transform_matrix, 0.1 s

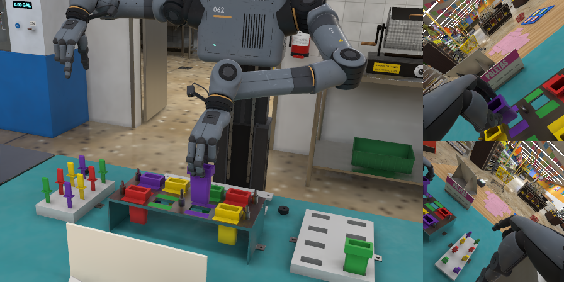R 463 -392 370, 0 0 -100, 100 0 0, 71, tips 17 -13 122, 29 105 124, 6 44 75, -13 40 67. L 641 25 210, 2 0 -100, -100 9 -2, 27, tips 17 -25 123, 26 -69 125, 6 -69 125, -13 -42 56. Base. Camera 1538 260 622, -91 -22 -35, -25 97 4
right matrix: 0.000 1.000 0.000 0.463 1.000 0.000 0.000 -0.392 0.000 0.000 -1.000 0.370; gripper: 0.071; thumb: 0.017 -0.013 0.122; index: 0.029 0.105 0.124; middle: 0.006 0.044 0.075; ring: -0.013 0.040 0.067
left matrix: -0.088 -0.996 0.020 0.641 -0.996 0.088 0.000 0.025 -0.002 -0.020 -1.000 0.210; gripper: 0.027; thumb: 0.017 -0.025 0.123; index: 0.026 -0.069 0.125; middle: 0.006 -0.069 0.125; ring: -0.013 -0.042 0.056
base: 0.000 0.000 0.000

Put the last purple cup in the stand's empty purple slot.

right index: 0.029 0.105 0.123; middle: 0.006 0.044 0.076; ring: -0.013 0.040 0.066
left matrix: -0.096 -0.995 0.032 0.639 -0.995 0.097 0.004 0.025 -0.007 -0.031 -0.999 0.189; gripper: 0.012; thumb: 0.018 -0.041 0.119; index: 0.025 -0.062 0.123; middle: 0.006 -0.061 0.122; ring: -0.013 -0.042 0.057
